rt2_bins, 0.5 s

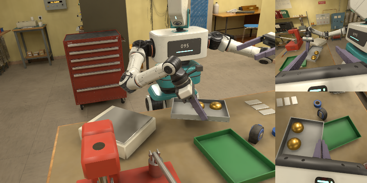R 602 -103 968, 22 46 -86, 91 -41 1, 4. L 441 189 1169, -6 -96 -26, -100 4 6, 128. Camera 1331 -508 1475, -89 16 -42, 21 98 -7

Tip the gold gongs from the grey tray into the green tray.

0 204 84 138 123 116 83 255 128 128 128 128 128 128 0
